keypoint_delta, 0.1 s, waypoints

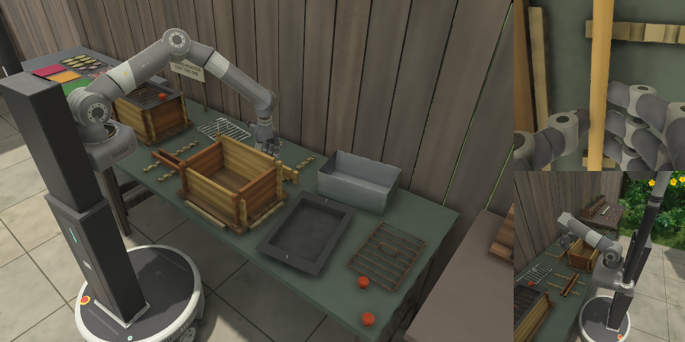R 3 938 1370, 0 100 0, 67 0 74, 9, tips 0 -19 175, 30 13 178, 0 13 178, -30 13 178. Base. Camera 1016, -2 59 80, 100 4 0

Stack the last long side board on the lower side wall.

R500445500506499505494499493t500525488i500486494m500486494r500485494 B500500500
